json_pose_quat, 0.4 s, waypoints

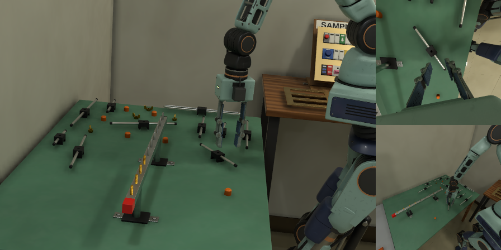R 349 223 80, 1 0 -100, -83 -56 -1, 42. Base. Camera -45 1745 658, 30 -89 -33, -94 -35 8
{"arm": {"position": [0.349, 0.223, 0.080], "rotation": [0.004, -0.883, 0.469, -0.003], "gripper": 0.042}, "base": [0.000, 0.000, 0.000]}

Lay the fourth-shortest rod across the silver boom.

{"arm": {"position": [0.379, 0.205, 0.080], "rotation": [0.001, -0.945, 0.326, -0.003]}}
